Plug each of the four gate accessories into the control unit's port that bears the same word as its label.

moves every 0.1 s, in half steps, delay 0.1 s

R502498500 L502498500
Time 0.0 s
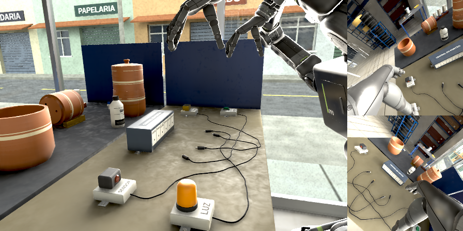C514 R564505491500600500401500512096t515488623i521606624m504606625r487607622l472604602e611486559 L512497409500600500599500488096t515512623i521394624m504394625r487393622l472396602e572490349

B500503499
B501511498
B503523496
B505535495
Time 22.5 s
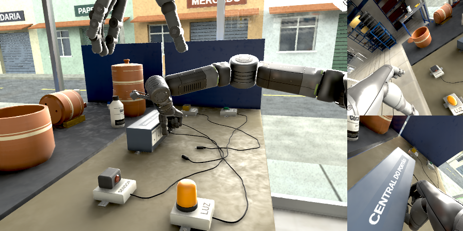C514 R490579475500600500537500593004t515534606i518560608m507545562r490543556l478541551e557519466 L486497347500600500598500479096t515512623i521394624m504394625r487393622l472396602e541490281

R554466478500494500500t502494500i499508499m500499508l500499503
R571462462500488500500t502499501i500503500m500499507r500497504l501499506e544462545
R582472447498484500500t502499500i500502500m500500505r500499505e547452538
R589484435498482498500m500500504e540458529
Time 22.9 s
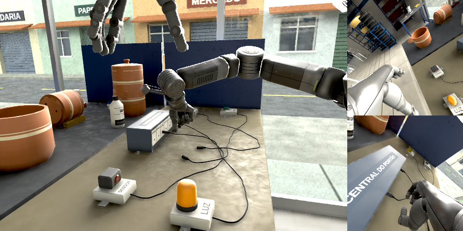C514 R502573469499600501532500595013t516527606i517568607m507543571r490540561l479540557e564512474 L487497347500600500598500479096t515512623i521394624m504394625r487393622l472396602e541490281

R589502431500482498500t500498500r500501503l500500502e532474524
R585520433500482498500r500500502e520496519
R566536447500484498500e507510511
R549542464498488498500e500514506
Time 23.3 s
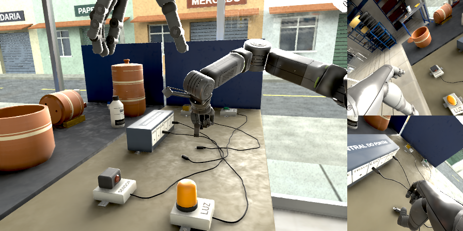C514 R518574456500600500519500598016t517525606i517569607m506543574r490540565l479539560e571506479 L487497347500600500598500479096t515512623i521394624m504394625r487393622l472396602e541490282

R529534482
hold
R502500498500500500500
hold
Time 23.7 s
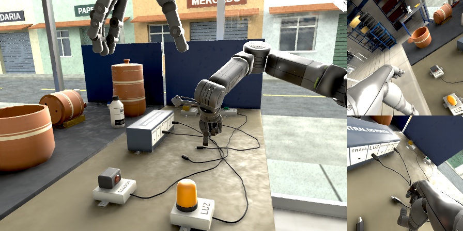C514 R523580453500600500516500599016t517525606i517569607m506543574r490540566l479539560e572508480 L487497347500600500598500479096t515512623i521394624m504394625r487393622l472396602e541490281

R502498500
R498504504500496500500
R491516511500490500500
R489526513500490500500
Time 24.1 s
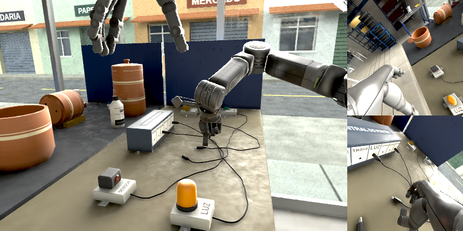C514 R523580453500600500514500599016t517525606i517569607m506543574r490540566l479539560e572508480 L487497347500600500598500479096t515512623i521394624m504394625r487393622l472396602e541490281

R493530509500492500500
R498526502t501505500i501495500
R500518500
R502510500i500495500
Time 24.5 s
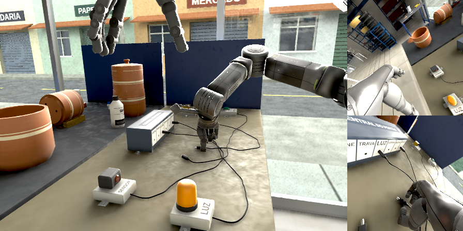C514 R521586455500600500509500600012t517528606i518566608m506543574r490540566l479539560e571511481 L487497347500600500598500479096t515512623i521394624m504394625r487393622l472396602e541490281

Ri500495500
R502500500t500501500
Rt500502500i501496501
Rt500503500i501496501
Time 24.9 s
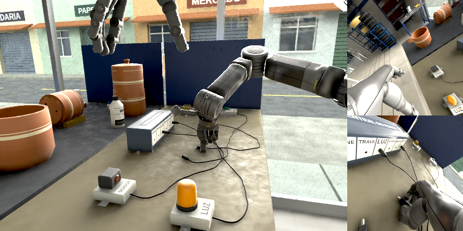C514 R521587455500600500509500600006t518531606i518561607m507543574r490540566l479539560e571512481 L487497347500600500598500479096t515512623i521394624m504394625r487393622l472396602e541490281

Rt500504500i500496501
Ri500495500
Rt500499500i500499500
Rt501503498i501497498m500500499r500501499l500500499
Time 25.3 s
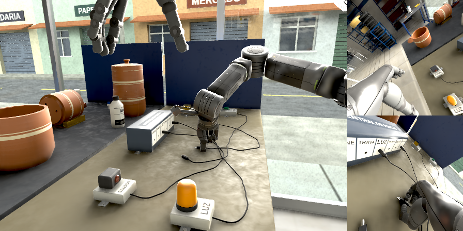C514 R521587455500600500509500600002t518534607i518557608m507543574r490540566l479539560e571512481 L487497347500600500598500479096t515512623i521394624m504394625r487393622l472396602e541490281

R502498498t501508496i502493496m500500497r500500497l500500497
R496482500t501510495i502491495l501500497
R484464503502504500500m500500497r500500497
R463454511506512500500t501510495i501490495m500500497r500500497l501501498
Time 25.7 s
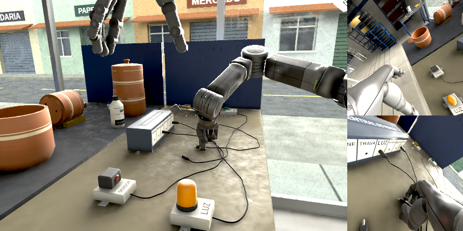C514 R520585455500600500509500600000t518535605i520556607m507543571r490540563l479539557e571512481 L486497347500600500598500479096t515512623i521394624m504394625r487393622l472396602e541490281

R441458517510520499500m500500497l500500498e462488455
R423472522512524497500m500500497r500500497l500500498e449498440
R416488525512524497500m500500497l500500498e443514432
R425498522510518499500m500500497r500501497l500501498e451522440
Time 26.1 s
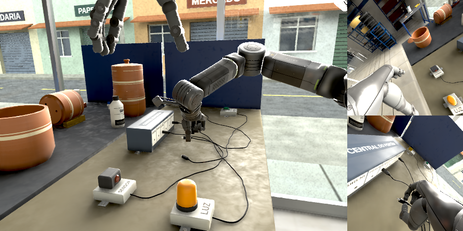C514 R507578459502600507523493597000t517535605i521556607m507543568r491540560l479540554e565509473 L487497347500600500598500479096t515512623i521394624m504394625r487393622l472396602e541490281

R443498518508512499500
R469496510m500500497l500501498
Rm500501498r499501499
hold
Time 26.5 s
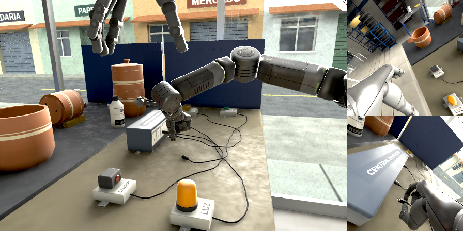C514 R497578462504599510530489595000t517535605i521556607m507544564r491541557l478541552e557513464 L487497347500600500598500479096t515512623i521394624m504394625r487393622l472396602e541490281

hold
R502498502500500502500t502509496m500501499r500501499l500501499
hold
R502498500
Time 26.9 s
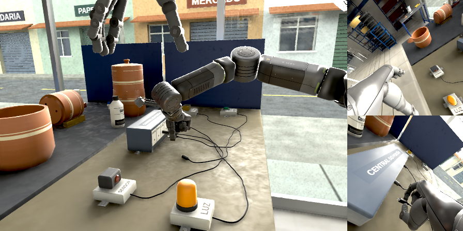C514 R497579462503599511530489595000t517535606i521556607m507545563r490542556l478542551e557513464 L487497347500600500598500479096t515512623i521394624m504394625r487393622l472396602e541490281

R492498503500504502500t503515491i501485490m500500501r500501500
R477500508500512502500t504520487i502481486
R467502511500516502500t504521487i503481486
R467500511500512502500i504480486m500500499
